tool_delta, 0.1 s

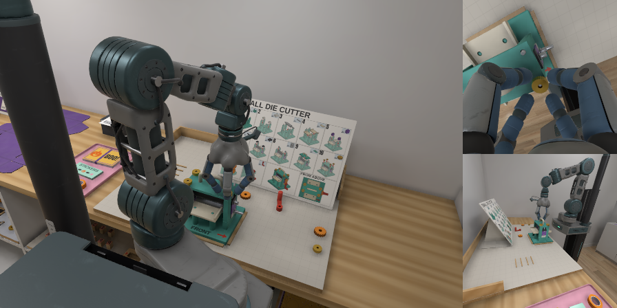R 14 534 692, 0 100 0, -4 0 -100, 34, tips 0 -28 158, 27 0 159, 0 25 157, -26 0 157. Base. Camera 711, 2 52 85, 100 -5 0

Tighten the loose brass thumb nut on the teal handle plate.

R500500499500500454499t500502499i500500499m500501500r500500500 B500500500
